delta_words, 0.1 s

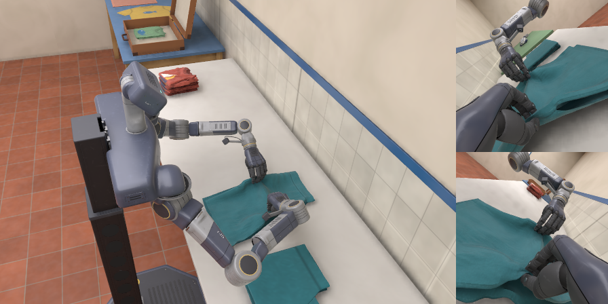R 189 1164 1105, -10 95 29, -30 -31 90, 0, tips 19 36 124, 19 52 126, 4 49 126, -12 47 121, -27 49 110. L 129 1164 1294, 10 95 -29, -30 31 90, 0, tips 17 -44 121, 21 -60 125, 4 -59 125, -13 -56 122, -28 -57 109. Base. Camera 1226, 1 62 79, 100 -1 0

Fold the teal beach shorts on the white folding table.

R right 1 down 6 near 3t499525490i501482493m501493496r500501500l500501500 L down 6 away 1 close 1t501485493i499513496m500505498r500500500l500499500 B500500500
